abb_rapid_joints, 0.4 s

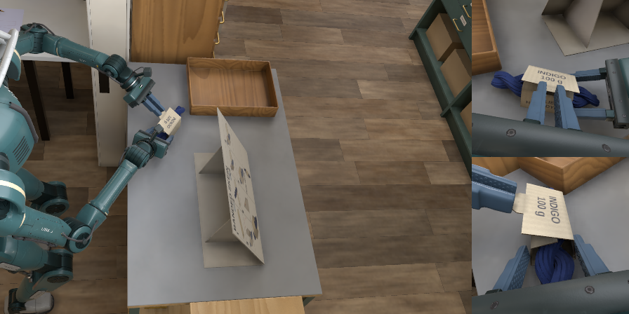R joints 32 1 -47 80 -147 42 -10, 544 136 29, 51 70 -50, 81 -59 1, 62. L joints 29 52 -37 109 -123 44 1, 541 192 93, 65 -50 -57, -61 -79 0, 13. Torso joints 371. Base. Camera 291 -816 1448, 29 48 -83, 95 -24 19
T_ROB_R: MoveAbsJ [32.5,1.2,-47.1,79.8,-147.1,42.0,-10.4], vmax, fine, tool0;
T_ROB_R: g_MoveTo 61.7;
T_ROB_L: MoveAbsJ [28.6,51.9,-36.8,109.3,-122.7,43.7,0.7], vmax, fine, tool0;
T_ROB_L: g_MoveTo 12.8;
Set_torso [371.0];
Set_base [0.0,0.0,0.0];

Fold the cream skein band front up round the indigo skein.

T_ROB_R: MoveAbsJ [32.5,1.3,-47.3,79.9,-146.5,42.1,-10.8], vmax, fine, tool0;
T_ROB_R: g_MoveTo 58.7;
T_ROB_L: MoveAbsJ [40.7,49.1,-41.1,107.7,-120.2,65.9,4.1], vmax, fine, tool0;
